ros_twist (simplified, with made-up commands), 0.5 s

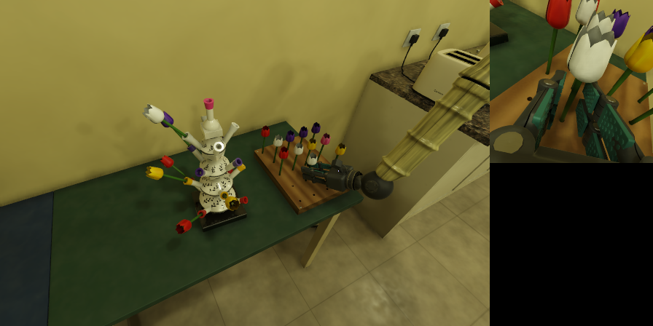R 768 -271 59, 89 18 -43, 21 -98 1, 26. Base. Camera 438 276 706, 55 -41 -72, -58 -82 3

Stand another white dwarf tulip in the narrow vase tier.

twist: {linear: {x: 0.005, y: 0.001, z: -0.002}, angular: {x: 0.00, y: 0.00, z: 0.00}}
gripper: {position: 0.001}
cmd_vel: {linear: {x: 0.000, y: 0.000}, angular: {z: 0.000}}
